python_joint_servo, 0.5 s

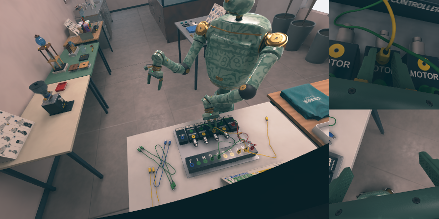R joints 38 4 9 101 122 148 111, 542 -309 308, 42 0 -91, 0 -100 0, 110. L joints 65 8 -121 79 77 -118 10, 431 166 66, 43 63 -65, 82 -57 -1, 26. Torso joints 484. Base. Camera 1033 443 985, -40 -55 -73, -71 69 -13
right.servo_j([0.672, 0.066, 0.153, 1.757, 2.126, 2.583, 1.938])
right.gripper.move(0.110)
left.servo_j([1.132, 0.134, -2.118, 1.372, 1.348, -2.056, 0.169])
left.gripper.move(0.026)
torso.move(0.484)
base.move(0.000, 0.000, 0.000)

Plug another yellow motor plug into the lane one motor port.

right.servo_j([0.671, 0.066, 0.152, 1.758, 2.125, 2.584, 1.938])
left.servo_j([1.215, 0.179, -2.086, 1.600, 1.495, -2.203, 0.302])
